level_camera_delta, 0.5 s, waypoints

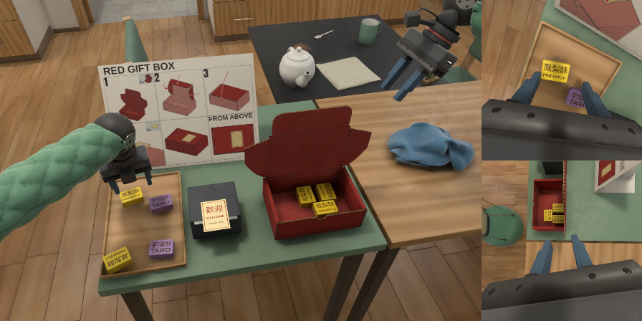R 328 465 681, -50 86 -14, -37 -6 93, 34. L -289 692 616, -7 98 19, 93 0 36, 71. Base. Camera 1566, -1 71 71, 100 2 0

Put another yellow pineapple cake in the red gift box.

R500500500 L483506502500498500500 B500500500
